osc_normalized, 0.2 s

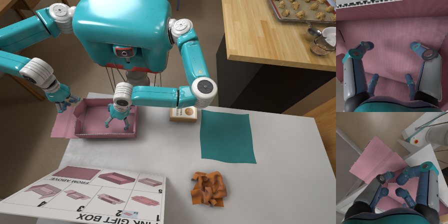R 409 -194 837, 0 0 -100, -16 99 0, 7, tips 0 0 123, 19 0 91, 0 20 91, -19 0 91. L 429 24 788, 5 -31 -95, -80 56 -23, 100, tips 0 57 123, 57 0 123, 0 -57 123, -57 0 123. Base. Camera 726 267 1488, -47 -1 -88, -13 99 5

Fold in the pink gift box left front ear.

[-0.009, 0.011, -0.038, 0.000, 0.000, 0.000, 0.90, 0.000, 0.000, 0.000, 0.000, 0.000, 0.000, 0.000, 0.000, 0.000, 0.000, 0.000, 0.000, 0.000, 0.000, 0.000, 0.000, 0.000, 0.000, -0.54, 0.000, 0.000, 0.000, 0.000, 0.000, 0.000, 0.000, 0.000, 0.000, 0.000, 0.000, 0.000, 0.000, 0.000, 0.000]
